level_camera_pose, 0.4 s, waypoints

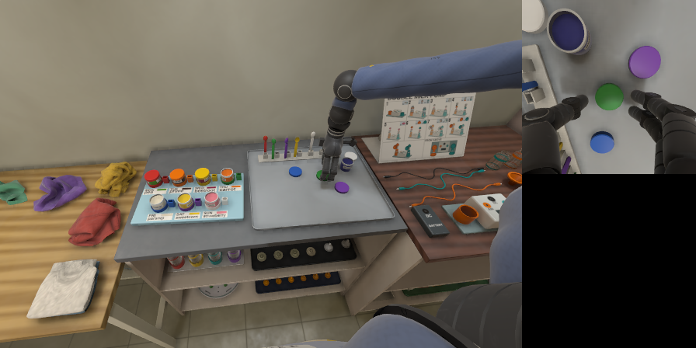R 266 671 669, 0 100 -1, -12 -1 -99, 70, tips 0 -47 177, 15 46 179, -15 46 179. Base. Head -15 46. Camera 719, 0 72 69, 100 0 0
R567668417500600499488499401070t500500500i500500500m500500500 B500500500 E500500

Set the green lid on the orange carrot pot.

R566668417500600499488499401068t500502500i500498500m500498500
